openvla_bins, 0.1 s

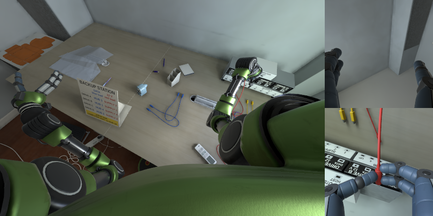R 589 -202 778, 30 15 94, -95 -3 31, 3, tips 0 -10 127, 12 10 130, -12 10 130. L -529 -139 462, -11 -93 34, -99 6 -16, 126, tips 0 75 146, 12 -74 147, -12 -74 147. Base. Head -12 62. Camera 1534, 0 -47 -88

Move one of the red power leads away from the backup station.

127 125 113 132 134 126 0 128 128 128 128 128 128 128 128 128 128 128 128 128 128 128 255 128 128 128 128 128 128 128 128 128 128 128 128 128 128
